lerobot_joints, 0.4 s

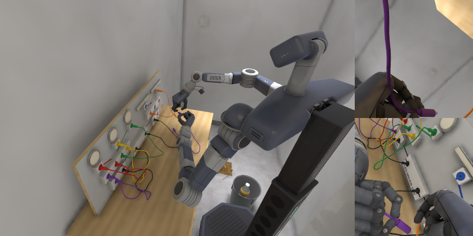R joints -2 90 -92 47 115 -59 -45, 568 134 202, 5 0 -100, 6 100 0, 12, tips 17 27 107, 18 65 108, 6 44 65, -10 42 58, -22 41 53. L joints 84 41 -113 100 8 21 -68, 539 133 206, 97 -4 23, 4 100 0, 0, tips 17 -36 106, 20 -52 108, 6 -45 63, -10 -42 56, -22 -42 51. Torso joints 636. Base. Camera -244 697 878, 67 -45 -59, -55 -84 2
{"right_j1.pos": -1.8, "right_j2.pos": 90.1, "right_j3.pos": -91.8, "right_j4.pos": 47.1, "right_j5.pos": 114.5, "right_j6.pos": -58.6, "right_j7.pos": -45.5, "right_grip.pos": 13, "right_thumb_x.pos": 17.1, "right_thumb_y.pos": 27.2, "right_thumb_z.pos": 106.5, "right_index_x.pos": 17.5, "right_index_y.pos": 65.3, "right_index_z.pos": 107.9, "right_middle_x.pos": 6.5, "right_middle_y.pos": 43.9, "right_middle_z.pos": 65.1, "right_ring_x.pos": -10.0, "right_ring_y.pos": 42.0, "right_ring_z.pos": 57.8, "right_little_x.pos": -22.0, "right_little_y.pos": 40.5, "right_little_z.pos": 52.8, "left_j1.pos": 83.9, "left_j2.pos": 41.3, "left_j3.pos": -112.9, "left_j4.pos": 100.0, "left_j5.pos": 8.2, "left_j6.pos": 20.5, "left_j7.pos": -68.3, "left_grip.pos": 0, "left_thumb_x.pos": 16.8, "left_thumb_y.pos": -36.3, "left_thumb_z.pos": 106.1, "left_index_x.pos": 19.7, "left_index_y.pos": -52.2, "left_index_z.pos": 107.7, "left_middle_x.pos": 6.3, "left_middle_y.pos": -45.0, "left_middle_z.pos": 62.7, "left_ring_x.pos": -10.3, "left_ring_y.pos": -42.1, "left_ring_z.pos": 56.2, "left_little_x.pos": -22.0, "left_little_y.pos": -41.8, "left_little_z.pos": 50.8, "t1.pos": 635.6, "forward.pos": 0.0, "left.pos": 0.0, "turn_left.pos": 0.0}

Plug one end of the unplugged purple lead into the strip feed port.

{"right_j1.pos": -1.7, "right_j2.pos": 92.2, "right_j3.pos": -89.9, "right_j4.pos": 45.4, "right_j5.pos": 114.9, "right_j6.pos": -61.7, "right_j7.pos": -45.8, "right_grip.pos": 12, "right_thumb_x.pos": 17.1, "right_thumb_y.pos": 28.0, "right_thumb_z.pos": 106.6, "right_index_x.pos": 17.7, "right_index_y.pos": 65.4, "right_index_z.pos": 107.9, "right_middle_x.pos": 6.5, "right_middle_y.pos": 43.7, "right_middle_z.pos": 73.8, "right_ring_x.pos": -9.9, "right_ring_y.pos": 41.2, "right_ring_z.pos": 64.0, "right_little_x.pos": -21.7, "right_little_y.pos": 39.8, "right_little_z.pos": 58.0, "left_j1.pos": 83.9, "left_j2.pos": 41.2, "left_j3.pos": -113.0, "left_j4.pos": 100.0, "left_j5.pos": 8.2, "left_j6.pos": 20.5, "left_j7.pos": -68.3, "left_grip.pos": 0, "left_thumb_x.pos": 18.4, "left_thumb_y.pos": -46.5, "left_thumb_z.pos": 100.4, "left_index_x.pos": 20.8, "left_index_y.pos": -42.3, "left_index_z.pos": 101.3, "left_middle_x.pos": 6.3, "left_middle_y.pos": -45.1, "left_middle_z.pos": 62.5, "left_ring_x.pos": -10.1, "left_ring_y.pos": -42.0, "left_ring_z.pos": 56.5, "left_little_x.pos": -21.6, "left_little_y.pos": -41.9, "left_little_z.pos": 50.7, "t1.pos": 635.6, "forward.pos": 0.1, "left.pos": 0.1, "turn_left.pos": 0.0}
